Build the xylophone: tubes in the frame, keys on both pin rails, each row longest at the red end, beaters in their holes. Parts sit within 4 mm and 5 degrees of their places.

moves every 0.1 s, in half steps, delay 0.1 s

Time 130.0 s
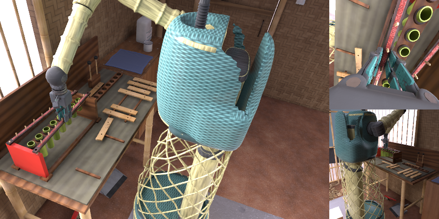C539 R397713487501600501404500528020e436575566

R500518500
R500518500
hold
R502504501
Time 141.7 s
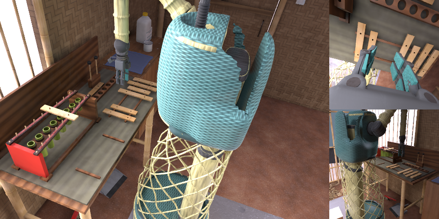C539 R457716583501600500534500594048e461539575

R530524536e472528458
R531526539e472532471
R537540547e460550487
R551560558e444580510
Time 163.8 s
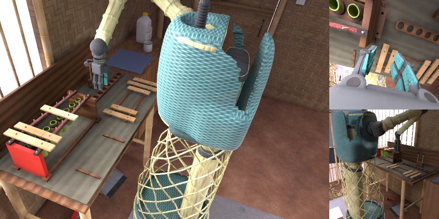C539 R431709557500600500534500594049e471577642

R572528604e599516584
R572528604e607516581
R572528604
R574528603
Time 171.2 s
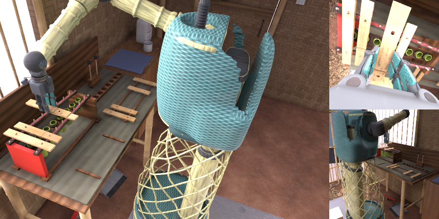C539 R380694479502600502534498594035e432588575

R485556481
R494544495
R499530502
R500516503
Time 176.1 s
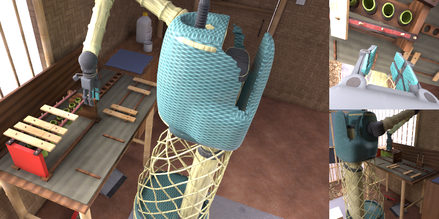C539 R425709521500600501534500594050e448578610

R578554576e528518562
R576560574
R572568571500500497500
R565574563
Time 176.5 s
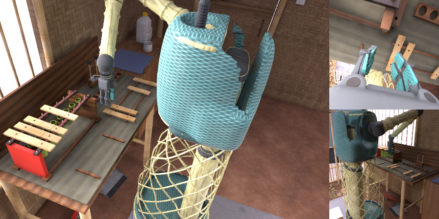C539 R442721537500600501534500594050e453582623

R555582553501500498500
R541582539
R529576525
R515564514
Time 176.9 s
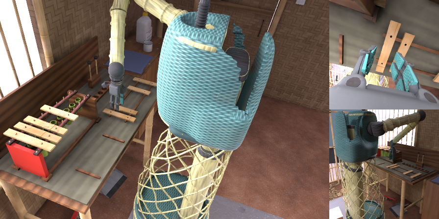C539 R453738548501600501534499594050e454594632

R508550506
R503532502
R500518500
hold
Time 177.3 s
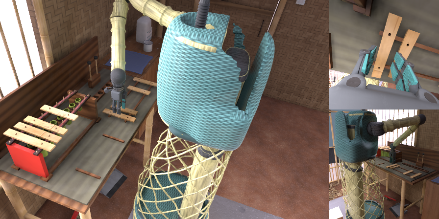C539 R455747549501600501534499594050e452604632

hold
hold
hold
R501512498
R501522498
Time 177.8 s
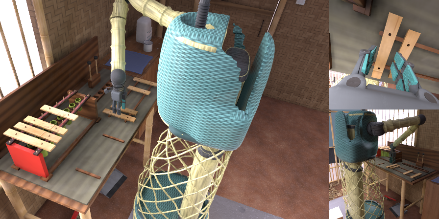C539 R455748549501600501534499594050e452605632

R501530498
R500534497
R501534498
R501528498
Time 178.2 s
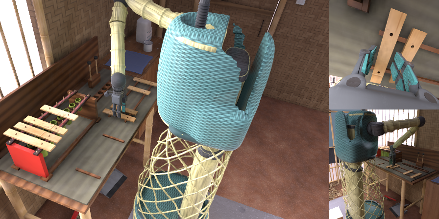C539 R455755549501600501534499594050e450611631

R501516498
R500506500500500500481
hold
hold
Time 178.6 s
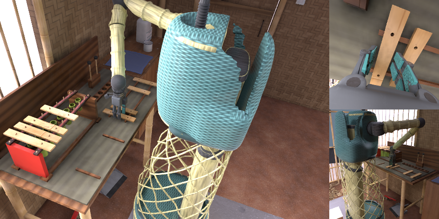C539 R455756549501600501534499594036e450613631

hold
R500500500
R500488500500500500492
R500470500
R501444498
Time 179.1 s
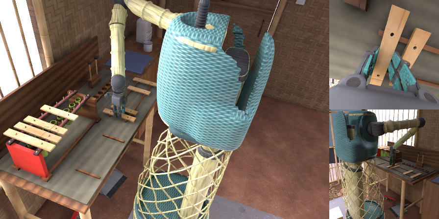C539 R455755549501600501534499594035e450612632

R501418498
R500396497
R498384496
R490388490
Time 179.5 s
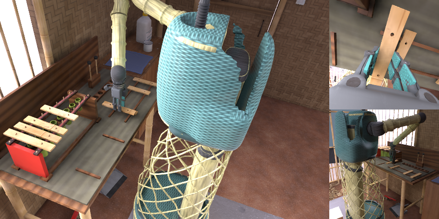C539 R455739549501600501534499594035e455597633

R478400480
R460410467
R444420451e509440469
R429436438e492460458
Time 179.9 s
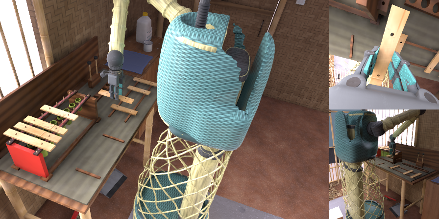C539 R450716545501600501534499594035e462576631

R417446428e478474450
R409462422e465488440
R403472417e457500434
R401484416e454512432
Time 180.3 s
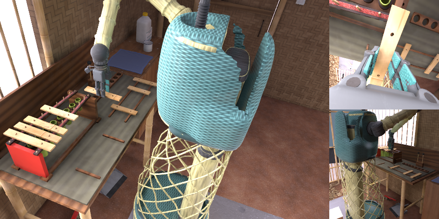C539 R430703528502600501534498594035e454572616

R400488417500500503500e453518430
R399492414
R401496416
R401496416
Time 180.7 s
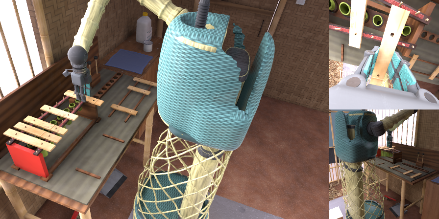C539 R412700512502600501534498594035e446575604

R400496417
R408502423
R420512433
R438526449
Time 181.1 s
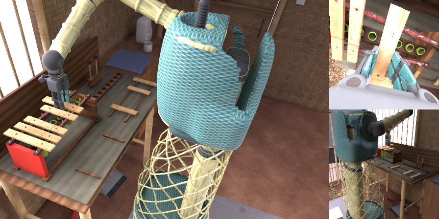C539 R389699492502600501534498594035e435585583

R459536468
R478536486
R492528497
hold
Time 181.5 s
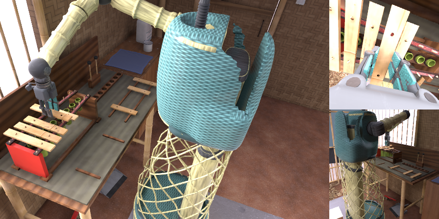C539 R381705486501600501534498594035e432591578

hold
hold
R500504500
hold
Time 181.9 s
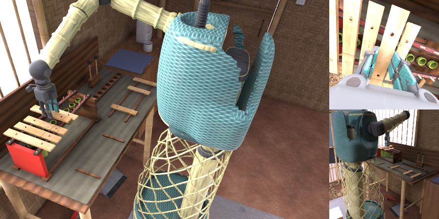C539 R381706486500600501534499594035e432591578

hold
R503506500
R503512500
R503516500500502500500
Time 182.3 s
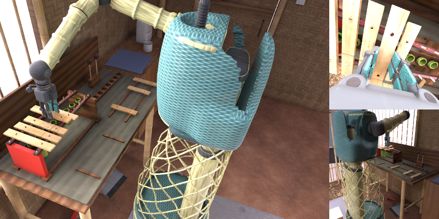C539 R381707486500600501534499594035e432592577

R501516498
R501516498
R501516498
R500518500
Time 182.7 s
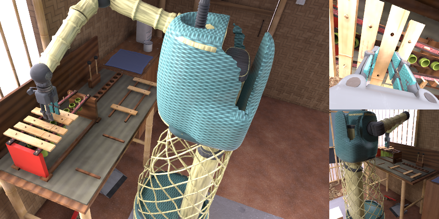C539 R381710486501600501535499594035e431593577

R500520500
R500520500
R501516498
hold
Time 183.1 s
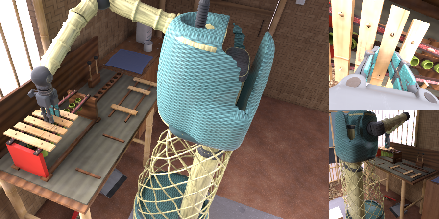C539 R381714486501600501535499594035e430596576

R502506501
hold
hold
R500506500500500500510
R500506500500500500504
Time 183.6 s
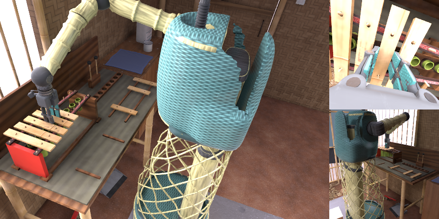C539 R381714486501600501535499594036e430596576

hold
hold
R500492500
R500480500
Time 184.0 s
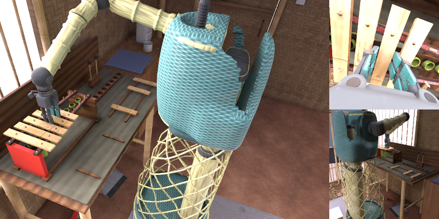C539 R381715486501600501535499594039e430596576

R502460501
R506438505
R514426518
R527432541
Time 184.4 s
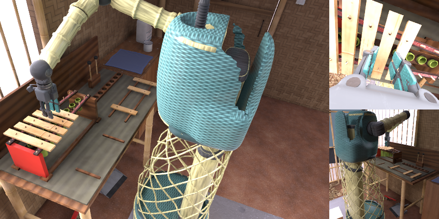C539 R382704487500600501535499594039e432591578

R544452564
R558474588
R568498601498500499510
R572514606
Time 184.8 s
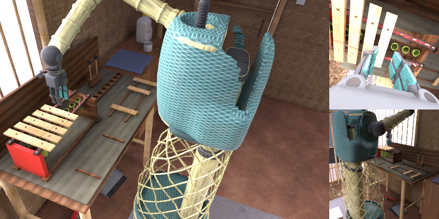C539 R394695505500600500535500594040e442579598

R573526605501500498500
R570528602
R570530602
R569530604
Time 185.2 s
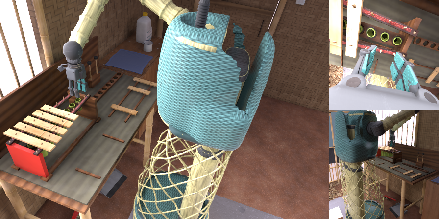C539 R408699524500600500535500594049e449576612

R570530605
R572530604
R572532604e571504588
R569530604e577508587
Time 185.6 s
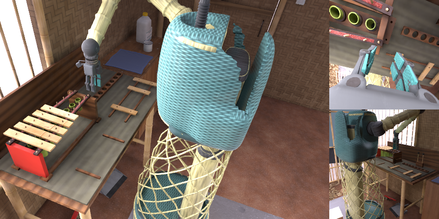C539 R425706550500600500535500594049e466576636

R569530604e581510585
R570528602
R570530602
R570530602
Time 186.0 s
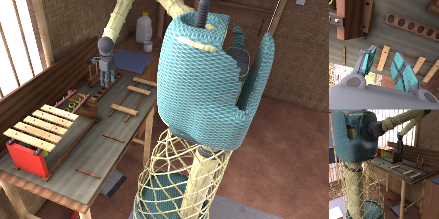C539 R438711569500600500535500594049e479578650

R570530605
R570528605
R569528604
R569530604e630528561
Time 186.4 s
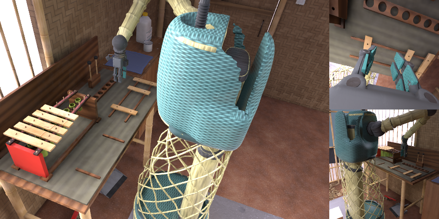C539 R453717592500600500535500594049e502583666

R570530602e638534554
R570528605e644536546
R566526601e646540537
R560526595e645546529
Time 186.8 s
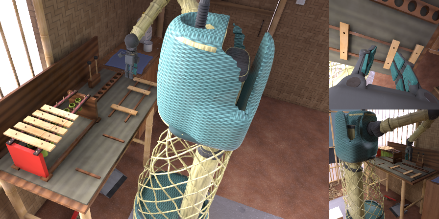C539 R469723614501600499534500594050e532591679

R557528587504500498500
R551530580
R546534571e570500498
R543540569e510440487
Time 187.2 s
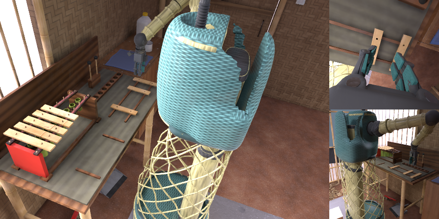C539 R481729632501600499534500594049e561602684

R540548569e485438486
R536558561
R529560540
R519554525
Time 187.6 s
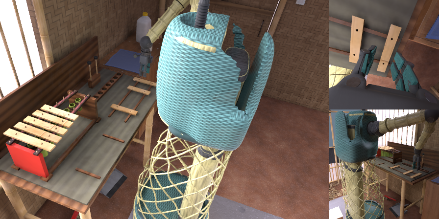C539 R489740645501600500534499594049e563596682

R506540512
R499524502
R500510497
hold
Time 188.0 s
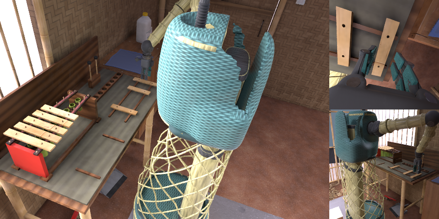C539 R491748648502600501534499594049e564603684

R498500496
hold
hold
hold
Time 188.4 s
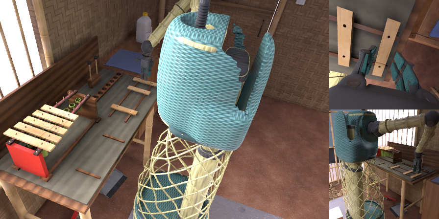C539 R491747647501600501534499594049e564603684

hold
hold
hold
R498512496
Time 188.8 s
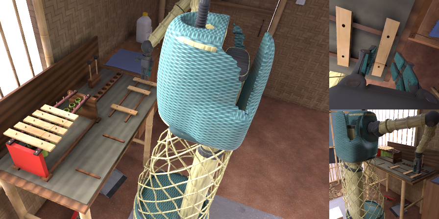C539 R491748648501600501534499594049e564603684

R499522494500498500500e508524503
R501532496
R501534496
R499532494
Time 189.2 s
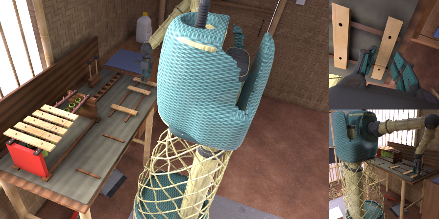C539 R491752647501600501534499594049e565609684

R498526496
hold
R498504499500500500481
hold
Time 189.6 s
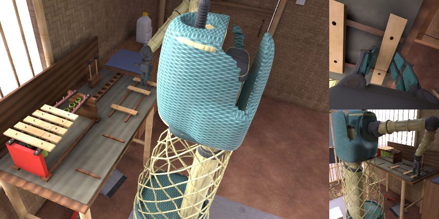C539 R491756647502600501533499594050e564613685

hold
hold
hold
R500490497500500500492
R498474496
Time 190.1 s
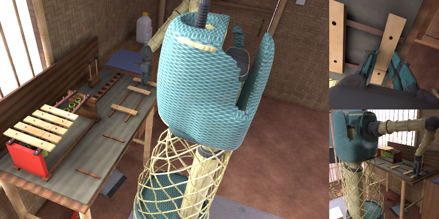C539 R491756647502600501533499594035e564613685

R495450491e480434490
R488434480e458406485
R466428456e457424487
R450432431e452454490
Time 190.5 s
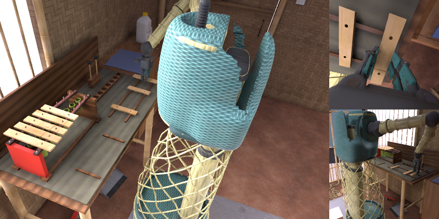C539 R490747645501600501533499594035e561602684

R439446415500500500500e428468492
R434462409e405472489
R430470405
R426470402
